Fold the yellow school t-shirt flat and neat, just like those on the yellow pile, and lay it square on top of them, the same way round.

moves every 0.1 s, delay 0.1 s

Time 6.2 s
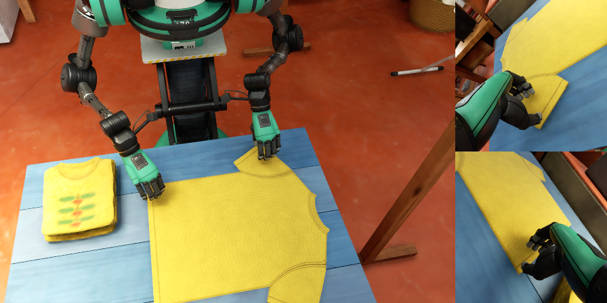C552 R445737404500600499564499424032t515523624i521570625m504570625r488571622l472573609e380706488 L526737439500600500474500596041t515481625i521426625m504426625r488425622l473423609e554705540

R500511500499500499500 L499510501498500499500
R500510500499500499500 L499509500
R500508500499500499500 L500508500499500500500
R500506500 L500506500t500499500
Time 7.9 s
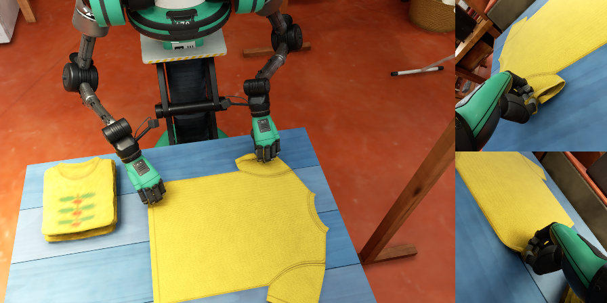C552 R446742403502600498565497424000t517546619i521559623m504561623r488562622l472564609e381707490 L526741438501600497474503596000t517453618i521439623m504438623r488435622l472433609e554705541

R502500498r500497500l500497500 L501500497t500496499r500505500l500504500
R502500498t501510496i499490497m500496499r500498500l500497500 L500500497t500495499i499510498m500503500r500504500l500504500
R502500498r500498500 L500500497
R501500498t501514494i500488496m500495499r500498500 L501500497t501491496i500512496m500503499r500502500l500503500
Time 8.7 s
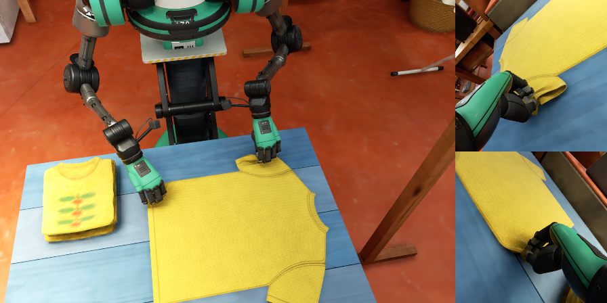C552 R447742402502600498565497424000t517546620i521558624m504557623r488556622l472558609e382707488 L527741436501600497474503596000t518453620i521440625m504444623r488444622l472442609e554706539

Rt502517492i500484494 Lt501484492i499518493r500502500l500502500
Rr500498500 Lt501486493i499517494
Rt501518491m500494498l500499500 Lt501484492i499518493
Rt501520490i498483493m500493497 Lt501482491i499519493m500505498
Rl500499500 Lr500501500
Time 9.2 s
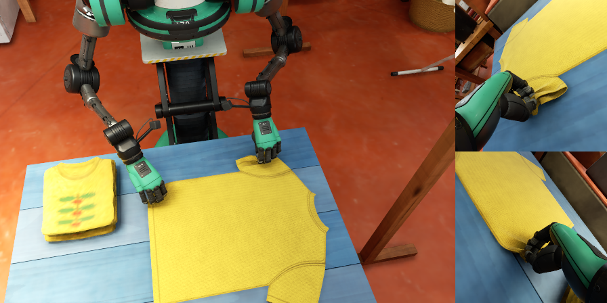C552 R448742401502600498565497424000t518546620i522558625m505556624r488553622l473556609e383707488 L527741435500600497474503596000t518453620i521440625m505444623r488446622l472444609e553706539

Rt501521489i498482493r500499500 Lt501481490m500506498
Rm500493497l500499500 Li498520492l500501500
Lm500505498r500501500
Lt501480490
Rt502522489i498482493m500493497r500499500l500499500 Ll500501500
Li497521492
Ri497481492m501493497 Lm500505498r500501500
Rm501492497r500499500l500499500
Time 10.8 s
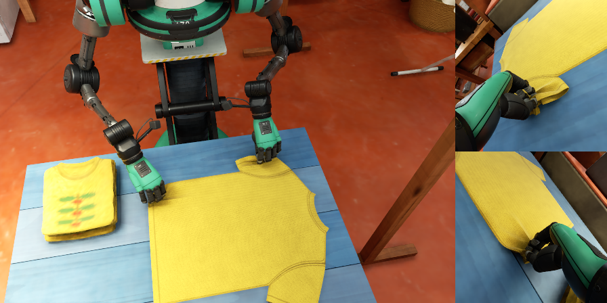C552 R448742401502600497565497424000t517546621i520558626m504554624r488550622l472553609e382707488 L527740435501600496474504596000t519452621i523440626m504449622r488449622l472447609e554706539

R500499499500502500500i500479491m500493496 L500495498t501479488
R500496498501503501500 L501489497501500500500
R500494498501504501500 L501483495501501500500
R500492498501504501500i494480492 L501481493502501500500
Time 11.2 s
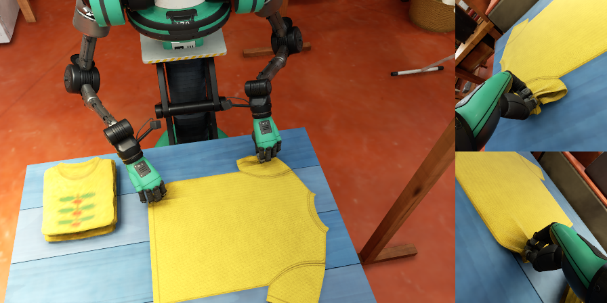C552 R447741401501600498562498422000t518548621i526557626m504553624r488550622l472552609e383707488 L527738434500600497474503596000t519452621i516440626m504449623r488450622l473448609e554706537

R500491497501505501500i493481492 L502479491e505499482
R500491496502505501500 L502478489502501500500
R501492495502506501500i499478491m501494498r500499500 L503478487502501501500
R500492494502507502500l500499500 L503478483503502501500
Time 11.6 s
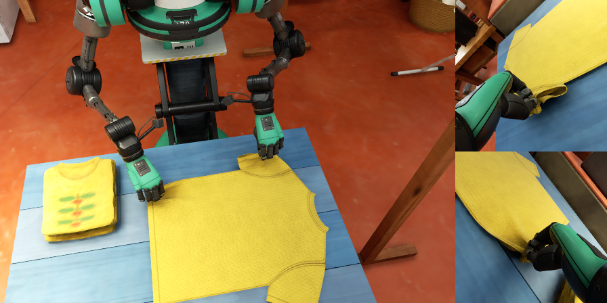C552 R447738400500600500558499418000t517549620i521559627m503552623r488550622l472552609e385708486 L527730432501600499475501597000t519452621i516440626m505449623r488450622l473448609e555706531

R500492493502507502500 L504477479503502501500
R500493492503508502500t503521488m501494497 L504478476503502501500
R501493491503508501500 L504482474503502501500
R501494491503508501500t503522488i504477490 L504486474503502500500
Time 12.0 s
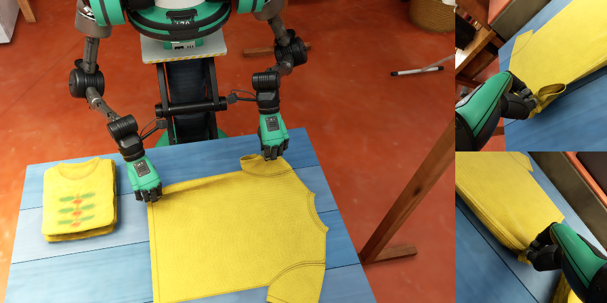C552 R447735397498600504548504412000t516548621i516560626m503552624r488549622l472551609e389708482 L529721422499600504478496597000t519452621i516440626m505449623r488450622l473448609e555705515

R501495490502508502500 L504489475502502500500
R501497490502507502500 L504491477502502500500
R501497491502507501500 L504494478502501501500
R501498492502506501500i504476491 L504496480502501501500
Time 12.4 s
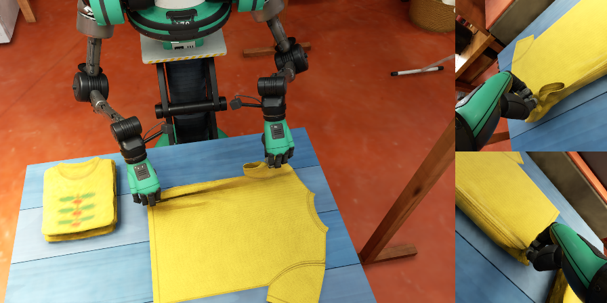C552 R448733393497600507538508408000t516549621i516560626m503552624r488549622l472551609e393707478 L531716413499600508481492598000t519452621i516440626m505449623r488450622l473448609e553702504

R500499493502506501500 L503498482502501500500
R500499494 L502498487501501500500
R500499497501502500500r500499500 L501499493
Rm501497499l500499500
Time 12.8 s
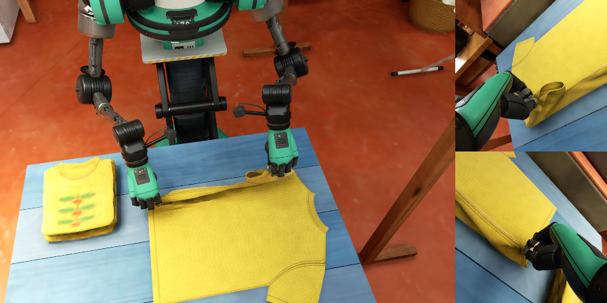C552 R448733390497599510532510406000t520549620i524559627m504548622r488549622l472551609e396706475 L532715406498599511482489598000t519452620i516440626m505449623r488450622l473448609e552700499

hold
hold
hold
hold
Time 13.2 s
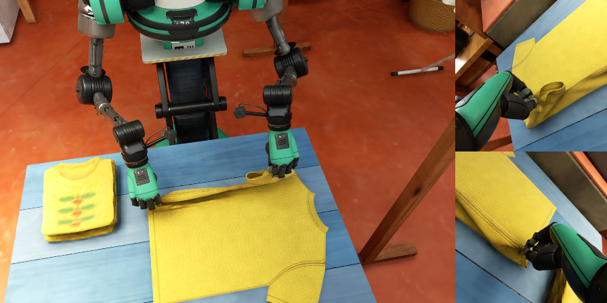C552 R448733390497599510531511406000t520549621i524559627m505548622r488548622l472550609e396706475 L532715406498599510482490598000t519452620i516440626m505449623r488450622l473448609e553700499

hold
R500500498500501500500 L501501495501500500500
R500500495501502500500 L502502488
R501500493502502501500 L503503482502500500500
R501500492502503501500 L503505480502500500500
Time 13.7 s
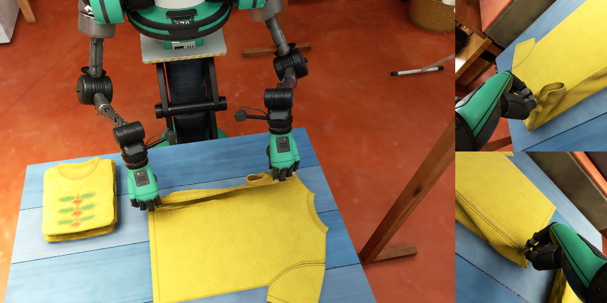C552 R448733389497599512529512405000t520549621i524559627m505548622r488548622l472550609e397706474 L533716402498599512482488598000t519452620i516440626m505449623r488450622l473448609e552699495

R501501492502503501500 L503507479502500501500
R501501491502503500500 L504509478502500501500
R501501490502504501500 L504511477502500500500
R500501489502504501500 L504513477502500500500
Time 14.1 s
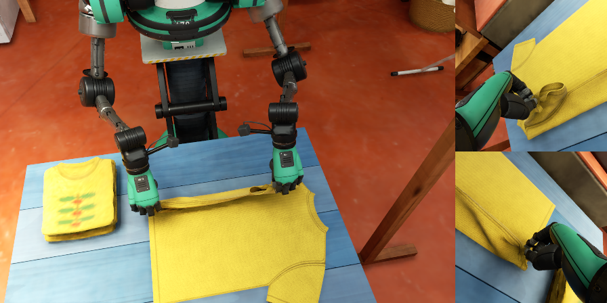C552 R449733386496599514526515405000t520549621i524559627m505548622r488548622l472550609e399705471 L534719394497599515482485597000t519452620i516440626m505449623r488450622l473448609e550697490

R500502490502504501500 L504517478502500500500
R500503490502503500500 L504519479
R501504491502503500500 L503520482501500500500
R500504492502503500500 L503519485501500500500
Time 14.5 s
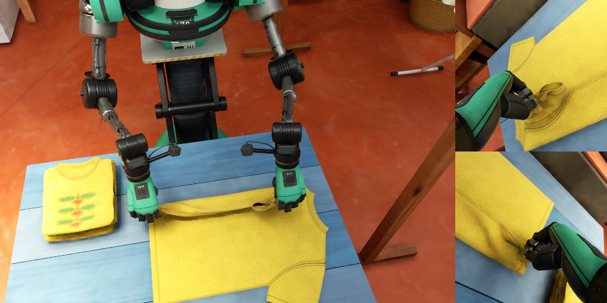C552 R449735381496598518520518404000t520549621i525559627m505548622r488548622l472550609e403702467 L536727385497598519483481597000t519452620i516440626m505449623r488450622l473448609e545693482

R500504494 L503518488501500500500
R500504495501501500500 L502516489
R500503496501501501500 L501514492500500500500
R500502497 L501510495
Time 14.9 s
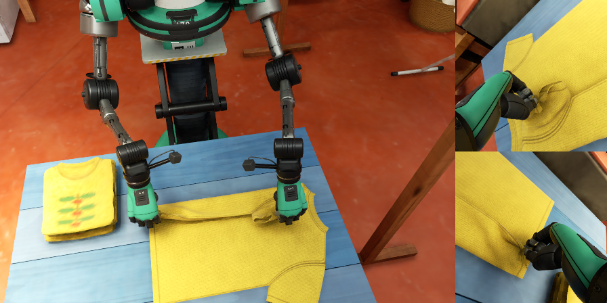C552 R449736379496598520518520404000t520549621i525559627m505548622r488548622l472550609e404701465 L537734381497598520483480596000t519452620i516440626m505449623r488450622l473448609e543691479

R500501498500501500500 L500506498500500500500
hold
R500500500 L500500500
hold
hold
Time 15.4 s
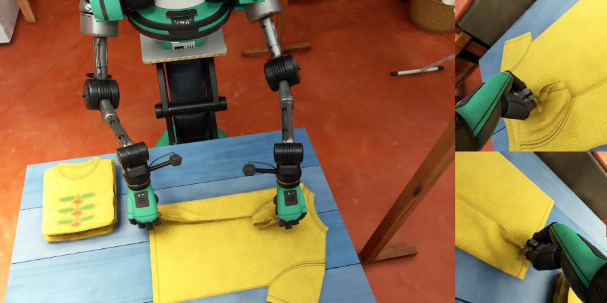C552 R449737379496598520517521404000t520549621i525559627m505548622r488548622l472550609e405701464 L537736380497598520483479596000t519452620i516440626m505449623r488450622l473448609e542690478

hold
R500500499499500500500t499519490i495478491m500498499r500501500l500501500 L500500499499500500500t500482491i504522492m500503499
R500500498498500500500t497507497i496485495m499502501r500504500l500504500 L500500497498500500500t498494497i504516494m500498500r500496500l499496500
R500500497497500500500t496491503i498496498m499509503r500507500l500508500 L500500497497500500500t496508503i502506498m500493502r500492500l500495500
R501500497497500499500t496488504i500497498r500507500 L500500497497500499500t493513504i499502499m499492503l500495500
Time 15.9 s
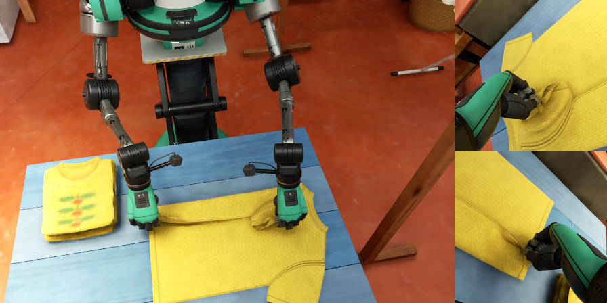C552 R449737378496598518517518403000t519549621i522560627m504549623r488551622l472554609e405701465 L537736378497598518483482597000t521453621i521440626m504448623r488446622l472445609e542691478

R501500498497500499500t496481504i499501498m500514503r500510500l500508500 L501500497497500499500t493517504i500498499m499489503r500492500l500494500
R501500498497500499500t497487502i499500498m500506501r500504500l500504500 L501500497t496513502i501498499m500495501r500497500l500495500
R500500497497500500500t499490500i500506500m500507500r500508500l500507500 L501500497497500500500t499508500i500494499m500494500r500494500l500493500
R500501497497500500500t500499500i500502501m500501500r500503500l500504500 L500500497497500500500t501501500i500498500m500499500r500498500l500496500
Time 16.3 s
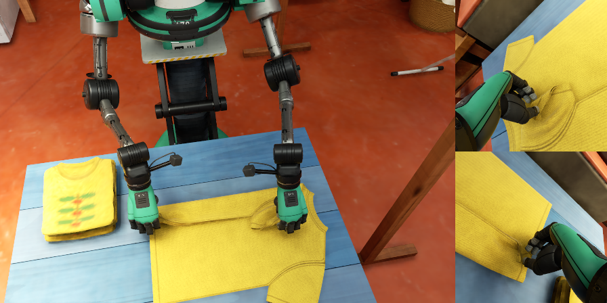C552 R449737377498599515517515403013t515532625i521559625m504561626r488559622l472561609e404702466 L537736377497599515483484597015t514469625i521440625m504439625r488440622l473439609e542691478

R500501497t501497500i500506501m500505500r500507500l500507500 L501500497497500499500t501502500i500495501m500496500r500494500l500494500
R501500498498500499500t501499500i500503500m500502500r500503500l500504500 L501500497497500499500r500497500
R501500497497500499500t500495500i500506500m500505500r500506500l500506500 L500500497497500500500t500504500i500495500m500495500r500495500l500494500
R501500497497500499500t500499500i500501500m500501500r500501500l500501500 L500500497497500500500t500501500i500499500m500499500r500499500l500499500
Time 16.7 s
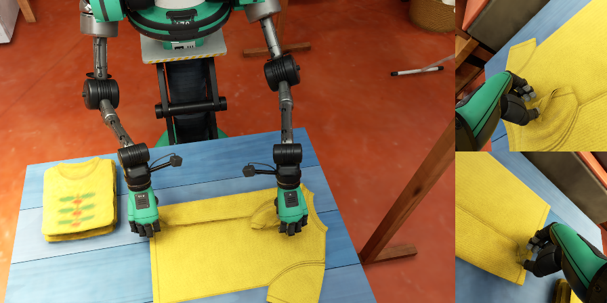C552 R450737375498599511518511402021t515529625i521564625m504565625r488565622l472567609e404702466 L538736376498599511482489598021t515471625i521435626m504435625r488434622l473432609e542692479

R500500497497500500500t500495500i500505500m500505500r500505500l500505500 L500500497497500500500t500505500i500495500m500495500r500495500l500495500
R500500497497500500500 L500500497497500499500
hold
L500500500m500499500l500499500
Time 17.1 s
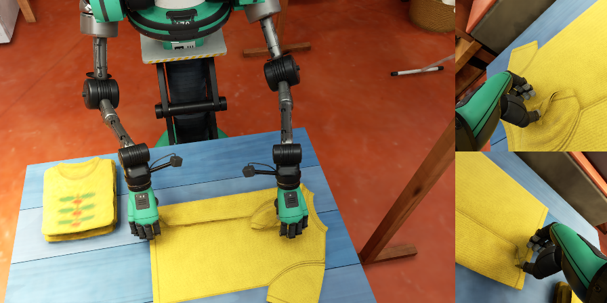C552 R450738374498600507518507402030t515524625i521569625m504570625r488570622l472572609e404702467 L538736374499600507482493598031t515476625i521430626m504430625r488430622l473428609e542692480

hold
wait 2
R502499503496500499500 L501499504497500500500
R504498506493500499500 L501498507493500499500
R505497508491500498500 L501498510491500498500
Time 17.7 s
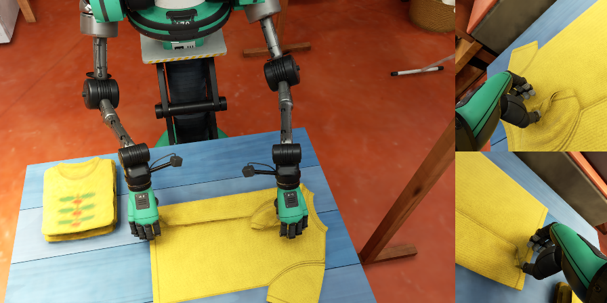C552 R450738374499600505518506402032t515524625i521570625m504570625r488571622l472573609e403703468 L538736375499600506482494598032t515477625i521430626m504429625r488429622l473427609e543693481

R504497507491500498500 L500498509491500498500
R503499505491500498500 L500499507491500499500
R502501503492500499500 L500500505491500499500
R502502502492500499500 L500502504492500499500
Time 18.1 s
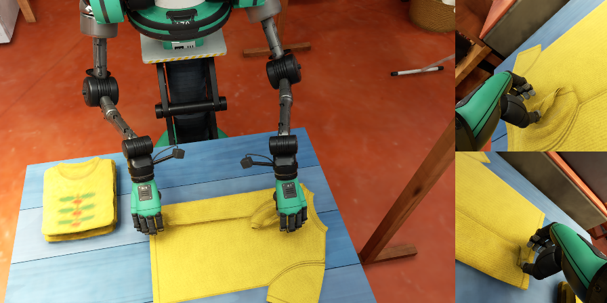C552 R452737376501600493518493402032t515524625i521570625m504570625r488571622l472573609e401706474 L538736378502600493482507598032t515477625i521430626m504430625r488429622l473427609e545699489

R502504503492500499500 L500504504493500499500
R502504503493500498500 L501504503493500499500
R501504502493500498500 L500504502493500499500
R500502500495500499500 L500502500495500499500
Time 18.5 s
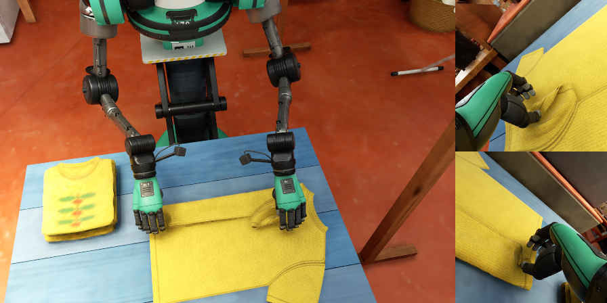C552 R453738377504598481518481403032t515524625i521570625m504570625r488571622l472573609e399709480 L538737379503598481482520596032t515477625i521430626m504430625r488429622l473427609e546702496

R500501498497500500500 L500501498497500499500
R499500495 L501500494
R499500493499500500500 L501500490499500500500
R498500491499500499500 L502500487499500500500
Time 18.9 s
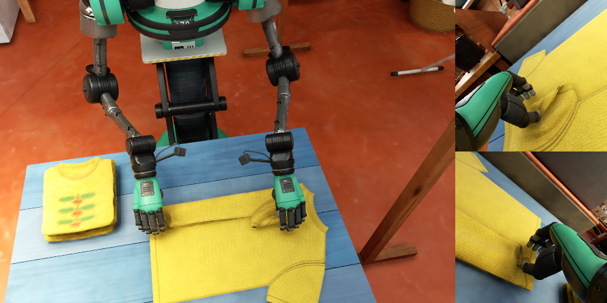C552 R453739376504597477518477404032t515523625i521570625m504570625r488571622l472573609e399709480 L539737377504597477483523596032t515477625i521430626m504430625r488429622l473427609e546702495

R498500491498501499500 L503500486t501500499
R498499490 L503500486498500500500
R499500490499500500500 L503500485
R498500490 L503500486
